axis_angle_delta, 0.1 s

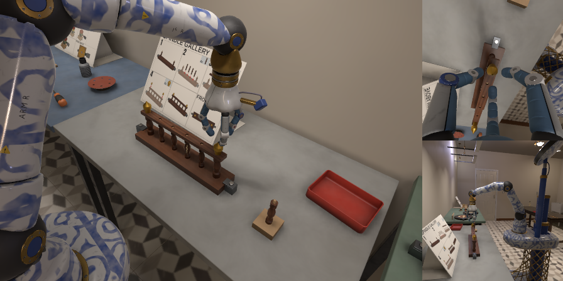R 537 6 185, -1 -1 -100, -99 16 1, 38, tips 0 -27 147, 23 14 146, -23 13 146. Base. Camera 128 -358 616, 55 54 -64, 72 -70 3

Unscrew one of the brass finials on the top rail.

position: -0.1 0.4 -1.3; gripper: 2.9; thumb: 0.0 0.5 0.0; index: -0.4 -0.2 0.0; middle: 0.4 -0.2 0.0
